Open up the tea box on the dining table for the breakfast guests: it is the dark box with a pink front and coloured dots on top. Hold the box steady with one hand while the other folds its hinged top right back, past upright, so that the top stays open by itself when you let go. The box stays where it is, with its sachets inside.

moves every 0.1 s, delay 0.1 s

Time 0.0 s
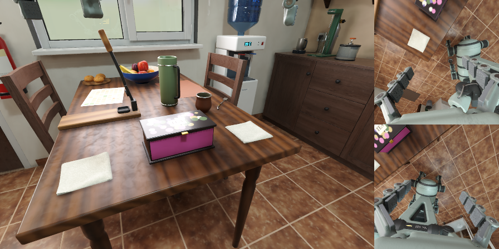C529 R552499317500600500592500460116e586459242 L455497327500600500592500461116e398464270

hold
R500502502501499500500 L499501501
R499505505502498501496 L498504503500499499497e494506505
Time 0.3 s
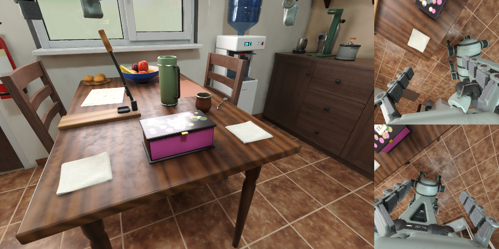C529 R552499317500600500592500461116e586459242 L455497327500600500592500461116e398464270

R497511510504495502500 L497509507500497497500e490511507
R495518515507492502486e516512506 L495514510501496496488
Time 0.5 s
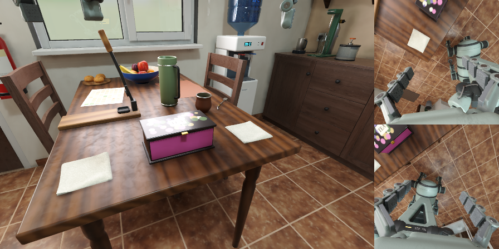C529 R551501319499600502593502463116e587460243 L454498328501600500592499462116e397466271

R493524519509490503500e522516508 L493520512501495495500
R492527522511488504481e520515506 L494523514501494494473
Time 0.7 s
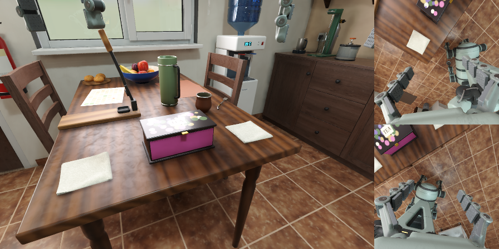C529 R550506323497600508595505470102e590462244 L453502330505600501594496465114e394468273

R490528523512487505500e518515504 L494526514501493493500
R489528522512486505471e517515504 L496527512502492493471
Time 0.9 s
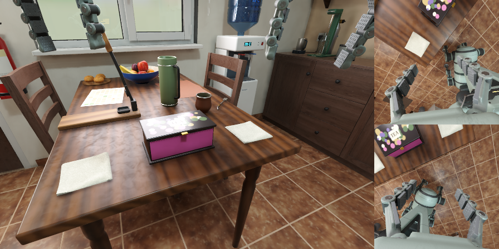C529 R548512328493598516597510480092e594466245 L452507334510600502595491470092e391472274

R488527521512486505500 L499527510502493493500
R488527520512487505467 L500528509501493493465
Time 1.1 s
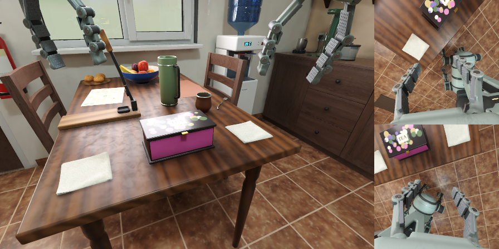C529 R546518332487596524598515491074e598469246 L451514336515599504596486475078e387476274

R487528519512487504500 L501528507501492493500
R486527517513487504467 L503528505502492493469
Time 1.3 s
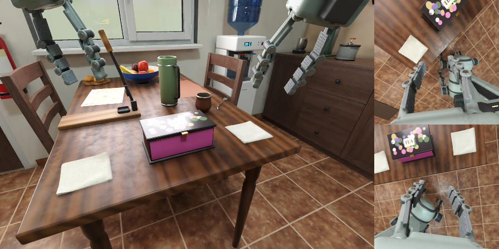C529 R543524337481593531598519503055e602473248 L451520338520598505596481481052e383481275

R485526515513487505500e515518504 L505528503502493493500
R486525513512487505473e513518505 L507528502501493493468
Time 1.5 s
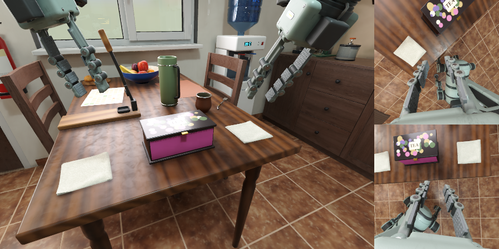C529 R540530341475589537597521514031e605477249 L452526339525596508596476486038e379487275

R485526512512486504500e513521507 L507528501501492493500
R485525511512486505478e513523507 L508529500501492492481e487527498
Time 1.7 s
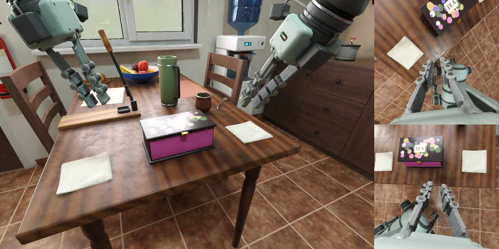C529 R537536344468585542594522526017e608481250 L453533339530595510595471491012e376493276

R484525509512487505500 L510528498501493492500
R485525508512487504500 L511528497502493493500
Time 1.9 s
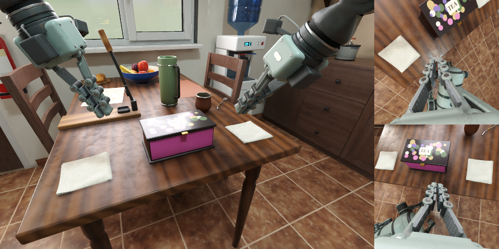C529 R533541346461579546590522538000e611486252 L455539339535593513593465497001e373499275

R484525506512487504500 L511528497502493494500
R484524505512487505500 L511527497501493494500e496502488
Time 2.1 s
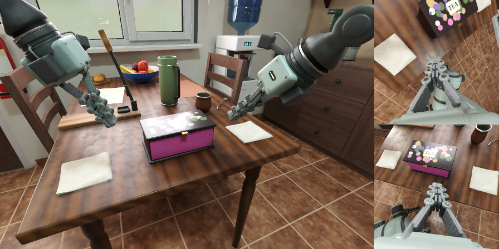C529 R530547348454574549585521549000e613491254 L458545339539590516592460501000e371504274

R484524504512487505500 L510527497501493493500
R484524502512487504500 L510528497501493493500
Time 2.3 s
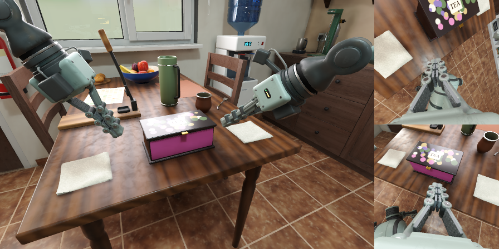C529 R526552349446567550579519559000e616498256 L460551338543588519589455506000e370505272

R483523501512487504500 L510528497501493493500
R484523500511487504500 L509528498501493493500
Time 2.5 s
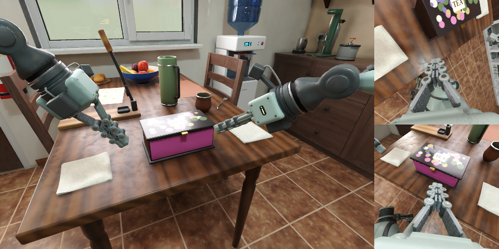C529 R522558349439561551572515568000e618505258 L463558337547586522586450510000e369505269

R485523499511487504500e507545506 L508527500501493493500
R485522499511487505500e503548506 L506527501501493493500
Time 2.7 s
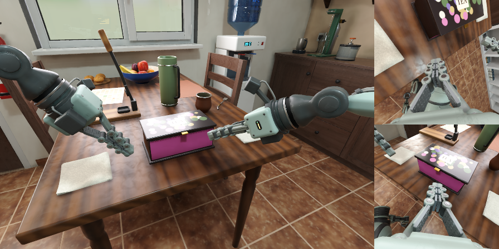C529 R518563349432555549564511576000e619514259 L465564337550583526583445515000e369504267

R487519499511488504500 L503525503501493494500e502496499
R489515498509490503500 L501520504501494495500
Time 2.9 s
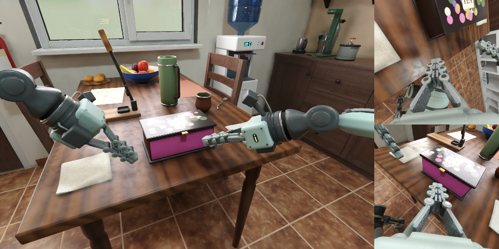C529 R515567349426549546556506583000e620523261 L466570337553580529579441519000e369503267

R492509498507493502500 L500513504501496497500
R495508499504496502500 L500510502500498498500
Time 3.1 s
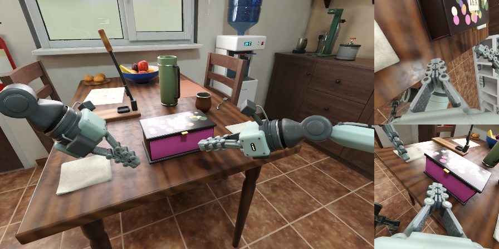C529 R513570349422544544550502587000e620533261 L466574338555578532576438521000e370502267

R497503500502498501500 L500505502
hold
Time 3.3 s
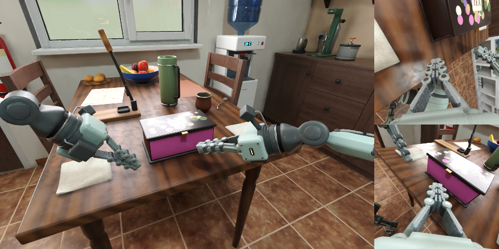C529 R512572348420542543548500588000e620538261 L466576339555577532574437522000e370502267

R500500500
hold
hold
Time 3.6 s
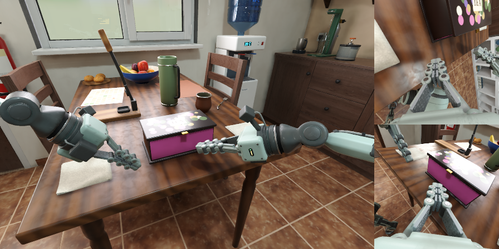C529 R512572348420542543547500588000e620539261 L466576339555577532575437522000e370503268

R499501501 L501501502
R497502503 L504503506
R494504507 L509506514501499500500
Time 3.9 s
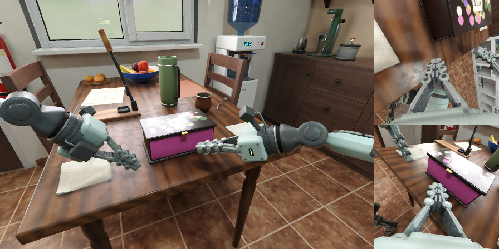C529 R512572349420542543547500588000e620539261 L466576339555577532575437522000e370503268

R490505511 L515508522
R487505513 L518510526
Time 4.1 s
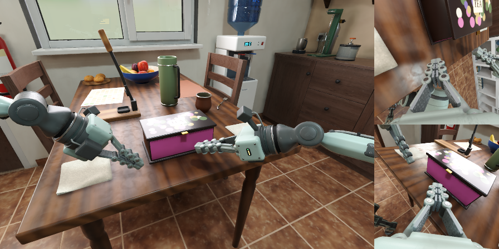C529 R511572350420542543548500588000e619539263 L468577342555577533575437522000e370506273

R487504514 L517511526
R487503514 L514510521
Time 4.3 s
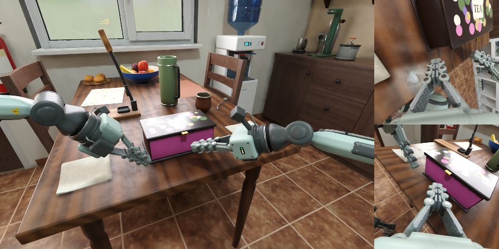C529 R508574353420542543547500588000e616540266 L472580348555577533575437522000e370514281

R488502513 L510508514
R490501511 L505507507
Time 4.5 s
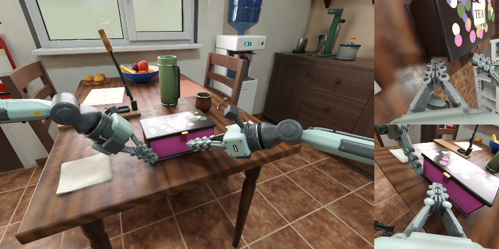C529 R505574356420542543547500588000e613541269 L476582352555577533575437522000e371524287

R492500509 L502507502
R495500506 L500509500
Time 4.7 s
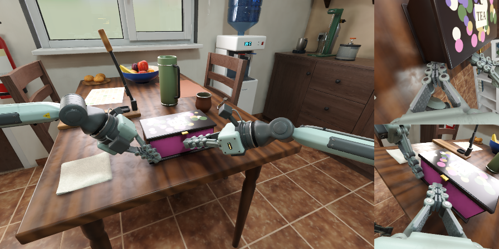C529 R503575359420542543547500588000e611542271 L477584354555577533575437522000e372528289

R497500504 L500509500
R498500502 L500507500
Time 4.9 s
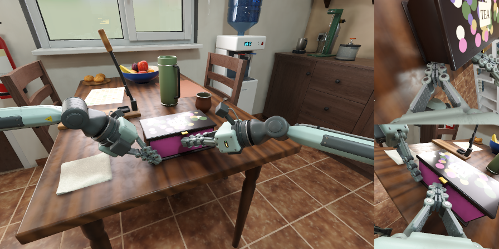C529 R501575360420542543547500588000e609542273 L477585354555577533574437522000e372529289

hold
L500507500499500500500
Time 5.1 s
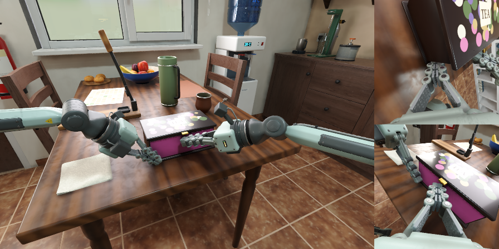C528 R501575361420542543547500588000e609542274 L477586355555576534574437522000e372528289

hold
hold
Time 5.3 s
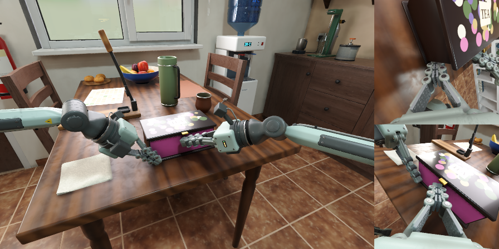C528 R501575361420542543547500588000e609542274 L477586355555576534574436521000e372528289

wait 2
R500501502
hold
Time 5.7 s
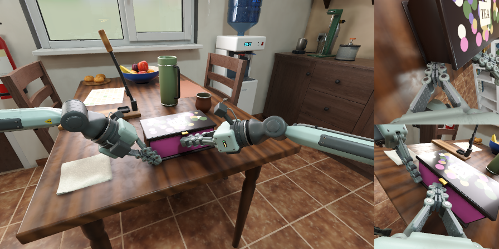C528 R501575361420542543547500588000e609542274 L477586355556576534574436521000e372528289

hold
R500500501
R500498501e500494501
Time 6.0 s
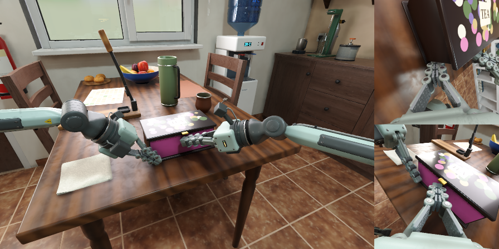C528 R501575361420542543547500588000e608542274 L477586355556576534574436521000e372528289

R500494500
R500488500
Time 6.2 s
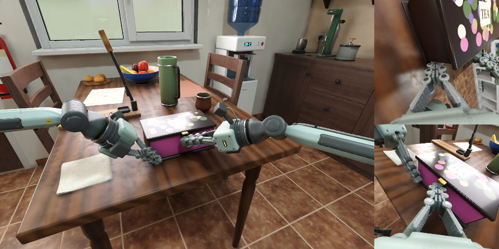C528 R501574361420542543548500588000e608541274 L477585355556576534574436521000e371528289

R500482502
R499476507
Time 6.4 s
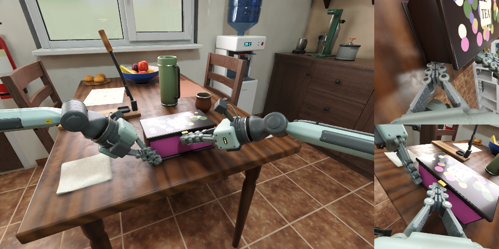C528 R501572361420542543547500588000e609539274 L477585355556576534574436521000e371528289

R496473512
R493472516
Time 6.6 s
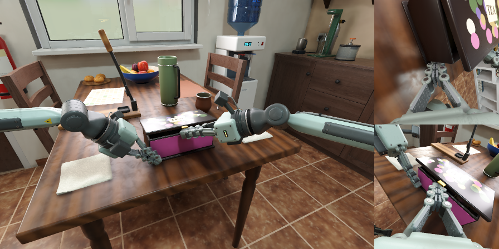C528 R501566362420542543548500588000e608537274 L477585355556576534574436521000e371528289

R492473518e486486512
R492474521e484487513
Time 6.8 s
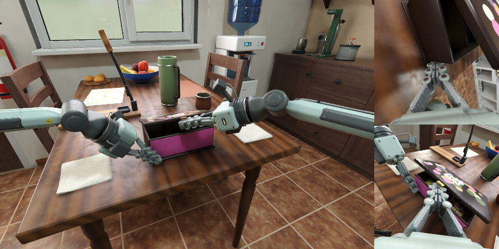C528 R499560365420542543547500588000e606534277 L477585355556576534574436521000e371528289

R491476522e481490514
R490478524e479491514
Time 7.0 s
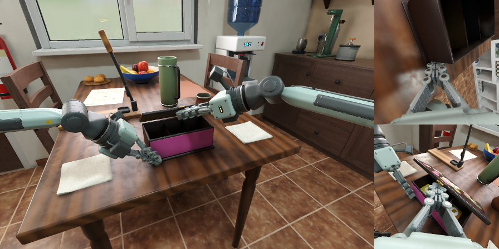C528 R498555370420542543547500588000e602532280 L477586355556576534574436521000e372528289

R490482526e477493514
R489486529e473497515
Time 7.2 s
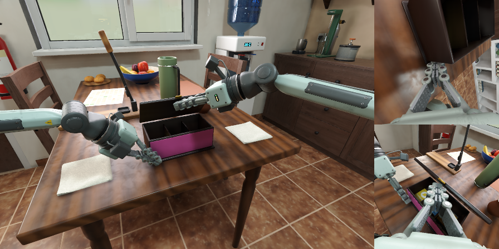C528 R496549375420543543547500588000e598530283 L477586355556576534574436521000e371528289

R488489529e471498515
R489494527e472500513
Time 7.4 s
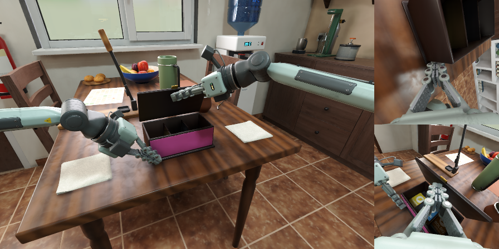C528 R493545381420542543547500588000e592528286 L477585355556576534574436521000e371528289

R491497524e474500511
R493501520
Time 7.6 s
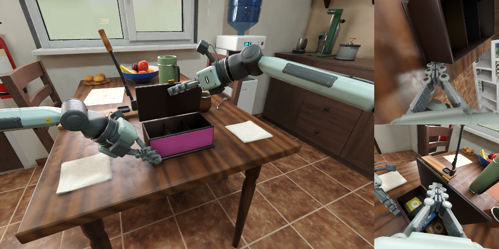C528 R491543387420542543547500588000e585528290 L477585355555576534574436521000e372528289

R494500516
R496501511
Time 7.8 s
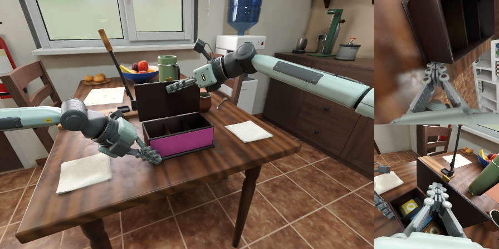C528 R489543391420542542547500588000e580528292 L477585355556576534574436521000e371528289

R498502507
R499501503
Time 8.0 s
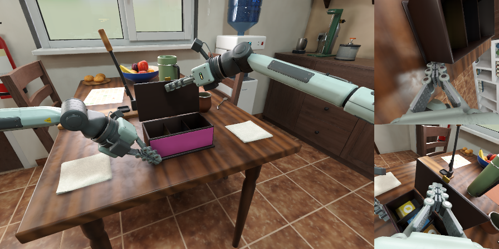C528 R488543394420542543547500588000e576529293 L477585355556576534574436521000e372528289

hold
hold
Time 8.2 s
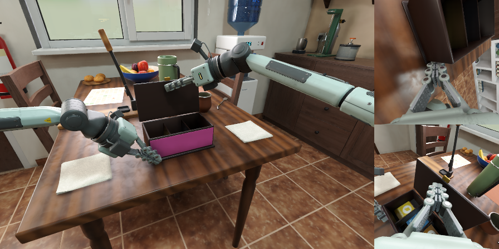C528 R488543394420542543547500588000e576529293 L477585355556576534574436521000e371528289

hold
R502501498 L500503498
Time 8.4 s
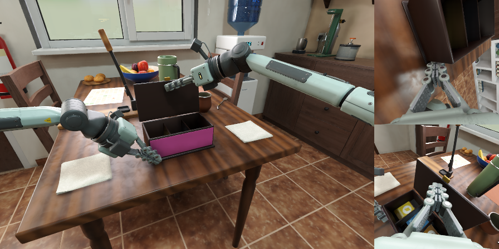C528 R488543394420542543547500588000e576529293 L477585355556576534574436521000e371528289

R504501493499500500518 L499499496
R509499486 L497491490
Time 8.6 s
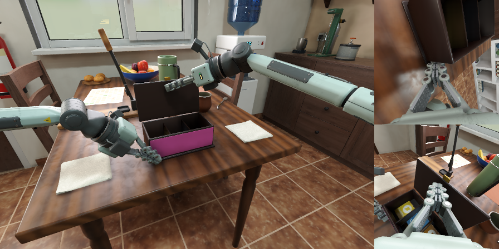C529 R489543393420542543548500588000e577528293 L477585354555576534574436522000e371528289

R514496480500500500540 L495482485499500500532
R520495476500500500540 L491477481
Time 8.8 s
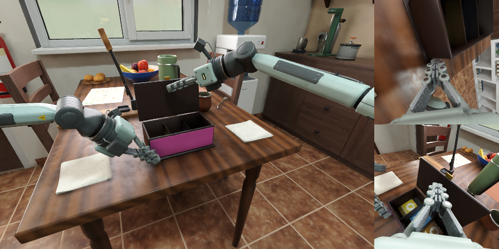C529 R491542389420543543548500588000e581528291 L476582351555576533574437522000e371524287

R522496474500499500540e534495484 L488476478500500500540
R524494474500499500540e534494481 L487476477500500500540
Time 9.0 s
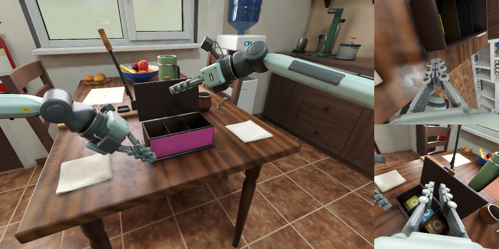C529 R495542384421543543548500588021e588528288 L474577347555576533574437523000e370516282

R525493474500499500540e532495480 L487476477500500500540
R525494476500499500540 L487477477500501500540
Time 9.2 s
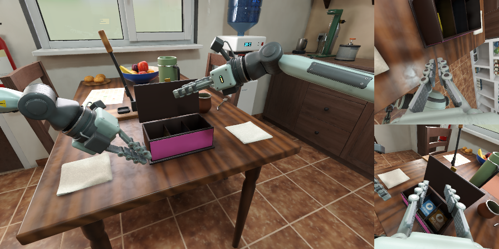C529 R501541378420542543548500588050e596527284 L471572342555576534574437523013e370507275

R524493477500500500540 L488477479500501500540
R520494480499500500540 L490480483499500500540
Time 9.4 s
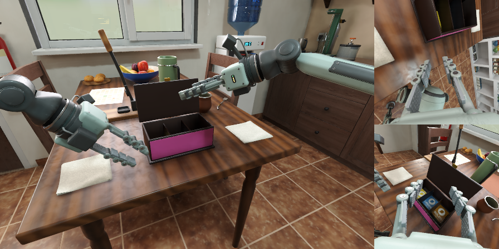C529 R506539373420542543548500588078e603526279 L468567337555576534574436522040e370501266

R516495485499499500531 L493483488499500500540
R511497491 L496488494500501500540
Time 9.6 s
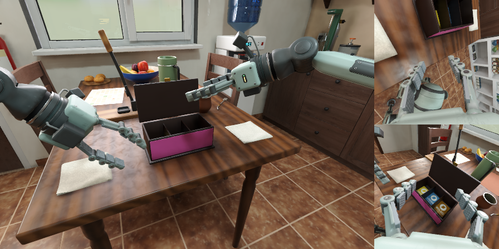C529 R510538368420542543548500588106e608526275 L466563334555576534574436523068e370499259

R507499495 L498492497500501500540
R503500498 L499496500499500500527
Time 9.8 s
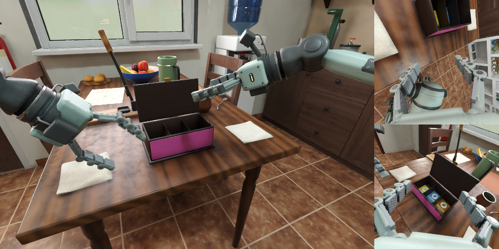C529 R512537367420542543547500588116e610526273 L465560332556576534574436522096e369499255

hold
hold
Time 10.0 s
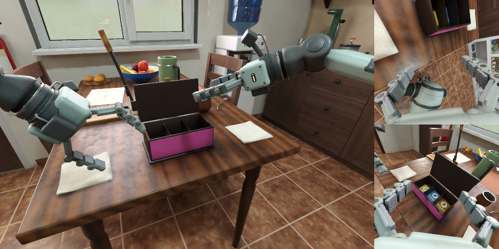C529 R513537366420542543547500588116e611526272 L465559332555576533574437522116e369499255

hold
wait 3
R499500499
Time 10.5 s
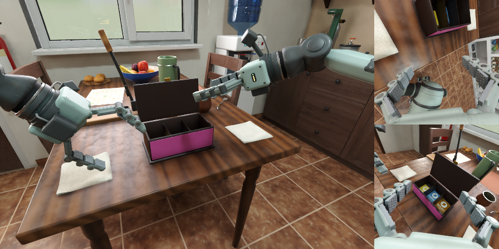C529 R513537366420542542547501588116e611526272 L465559333555576533574437522116e369500255

hold
hold
